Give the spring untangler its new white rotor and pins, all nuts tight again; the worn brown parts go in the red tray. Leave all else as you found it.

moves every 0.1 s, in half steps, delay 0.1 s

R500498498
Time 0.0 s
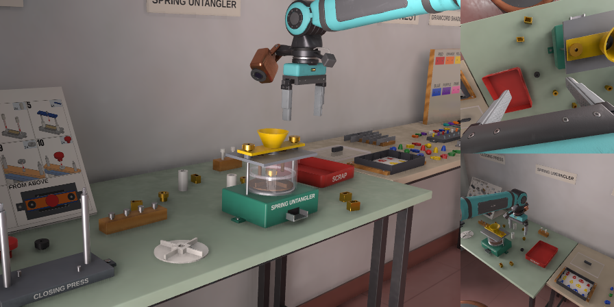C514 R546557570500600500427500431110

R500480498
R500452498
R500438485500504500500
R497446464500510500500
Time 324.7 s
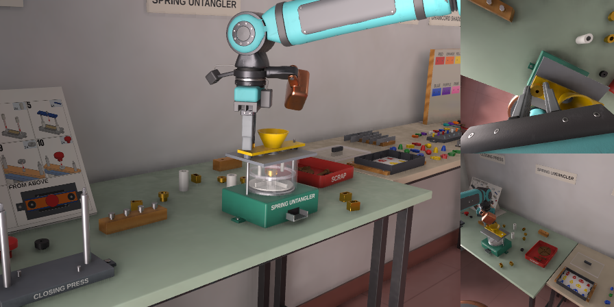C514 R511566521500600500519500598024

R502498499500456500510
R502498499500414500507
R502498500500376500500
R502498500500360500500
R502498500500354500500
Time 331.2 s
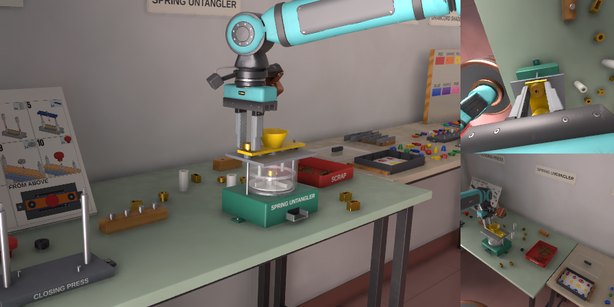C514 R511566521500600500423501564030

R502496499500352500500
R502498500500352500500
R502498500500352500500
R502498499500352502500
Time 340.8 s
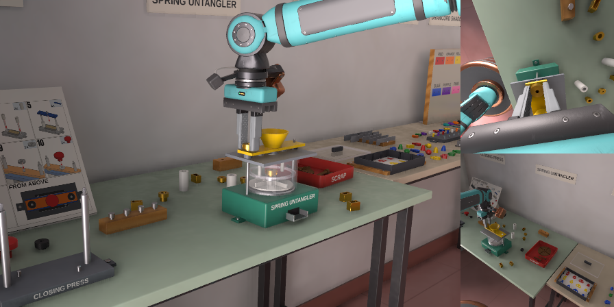C514 R511567521500600500438500579024

R502498500500642500500
R502498500500606500500
hold
hold
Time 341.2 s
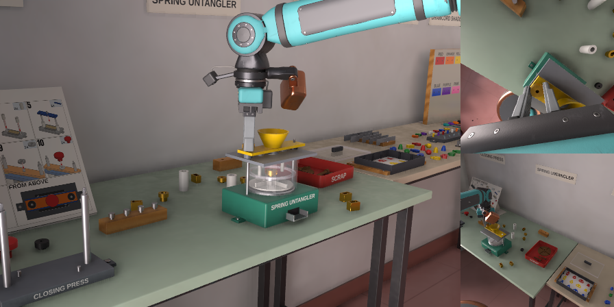C514 R511567521500600500507500600024

R502498499500510500500
hold
hold
hold
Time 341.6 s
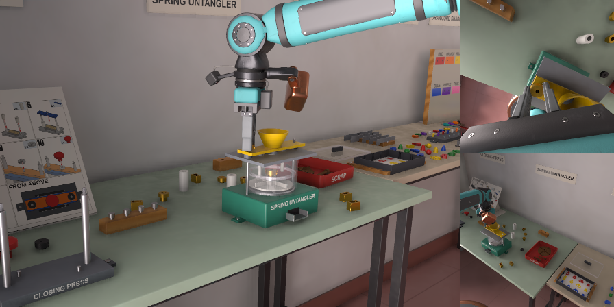C514 R511567521500600500519500598024

R502498499500458500510
R502498499500414500507
R502498500500376500500
R502498500500360500500
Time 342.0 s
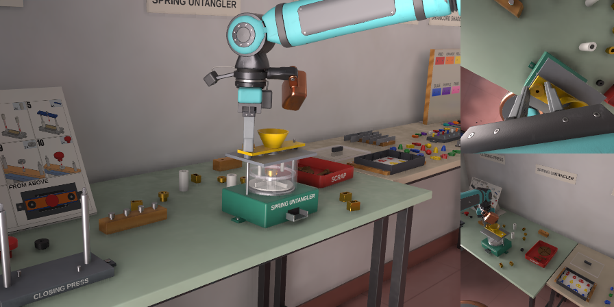C514 R511567521500600500505500600031

R502498500500354500500
R502498499500352500500
R502496499502352500500
R502496499502352500500
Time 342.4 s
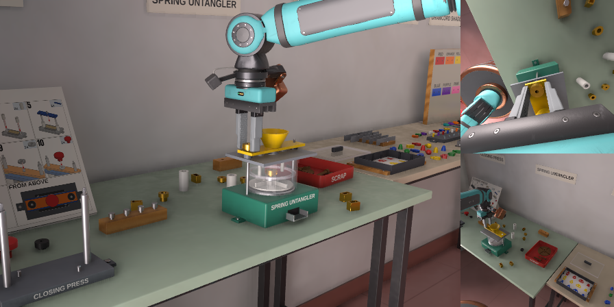C514 R511567521500600500429500571031

R502496500502352500500
R502498500500350500500
R502498500500350500500
R502498499500350500500
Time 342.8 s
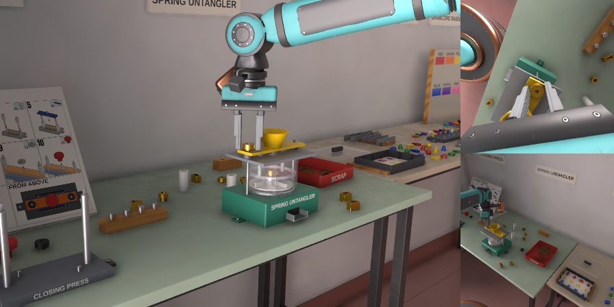C514 R511567521500600500400500502031

R502498499500352502500
R502498499500352502500
R502498500500352502500
R502498500500352500500
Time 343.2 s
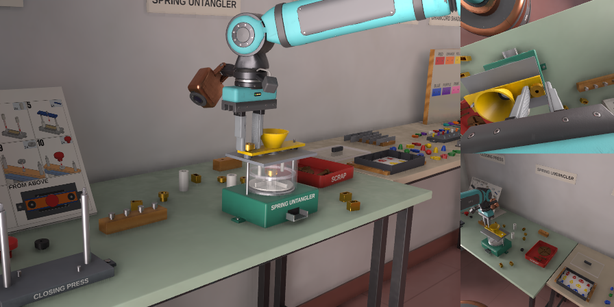C514 R511567521500600500427500431031

R502498500500352500500
R502498499500350500500
R502498499500350500500
R502498499500350500500
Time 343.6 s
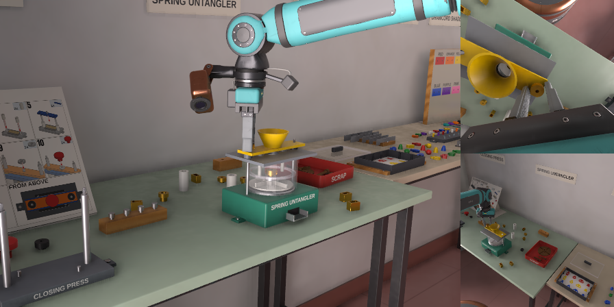C514 R511567521500600500496500400031

R502498500500352500500
R502498500500352500500
R502498500498352500500
R502498499500358498500
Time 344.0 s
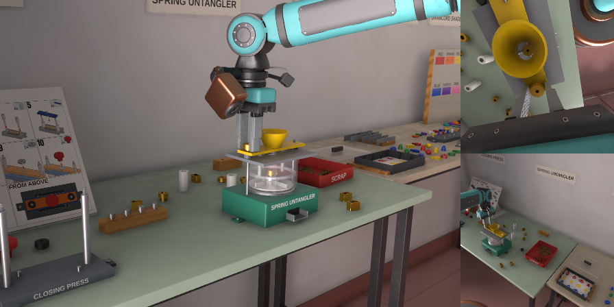C514 R511567521499600500567501425031

R502498499500394498500
R502498499500442500487
R502498500500514500500
R502498500500576500500
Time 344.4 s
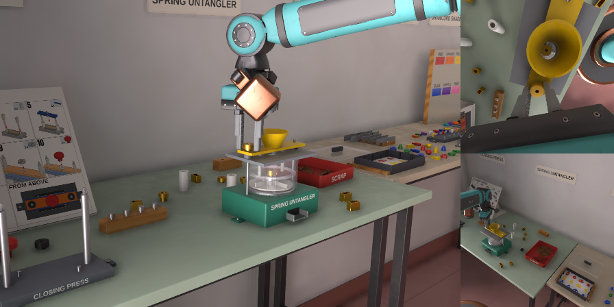C514 R511567521500600500595500469024

R502498500500618500500
R502498500500638500500
R502498500500646500493
R502498500500648500500
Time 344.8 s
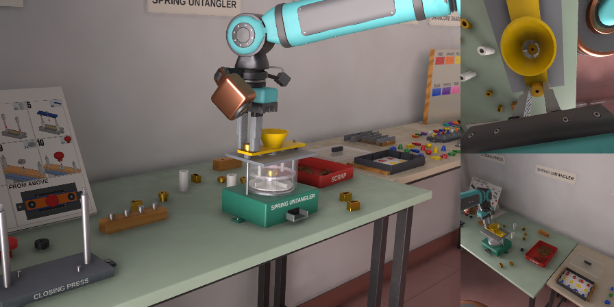C514 R511567521500600500571500430024

R502498500500648500500
R502498500500648500500
R502498499500648500500
R502498499500650500500
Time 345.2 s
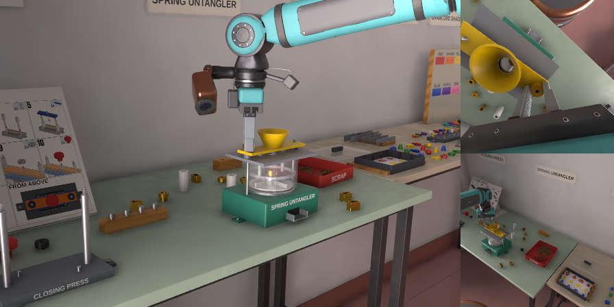C514 R511567521500600500503500400024

R502498499500650502500
R502498499500650500500
R502498499500648500500
R502498499500648500500
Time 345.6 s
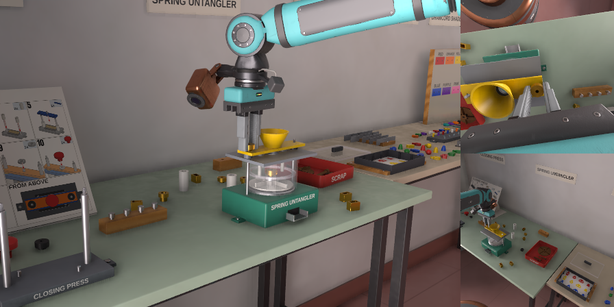C514 R511567521500600500425500434024

R502498499500648500500
R502498499500650500500
R502498499500650500500
R502498499500650500500
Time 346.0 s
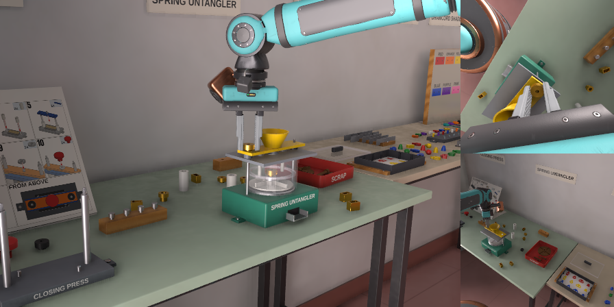C514 R511567521500600500400500494024

R502498499500648500500
R502498499500648500500
R502496499500648500500
R502496499500648500500
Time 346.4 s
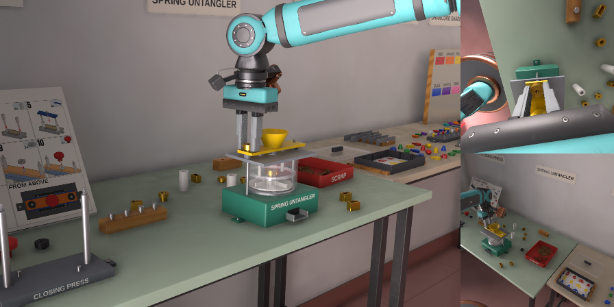C514 R511567521500600500431500573024

R502496500500648500500
R502496500500642500500
R502496500500606500500
R502496500500564500500
